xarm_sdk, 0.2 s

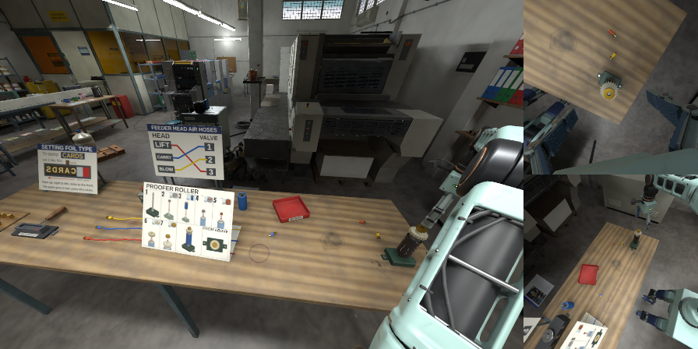R 495 -401 269, 0 1 -100, 67 -74 0, 138. Base. Camera 8 145 730, 82 9 -56, 11 -99 0
arm.set_servo_cartesian([495.0, -400.6, 269.1, -179.9, -0.4, 42.3])
arm.set_gripper_position(850)
base.move(0.0, 0.0, 0.0)

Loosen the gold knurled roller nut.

arm.set_servo_cartesian([494.8, -399.0, 259.5, -179.9, -0.3, 42.4])
arm.set_gripper_position(604)
base.move(-0.1, -0.3, 0.0)
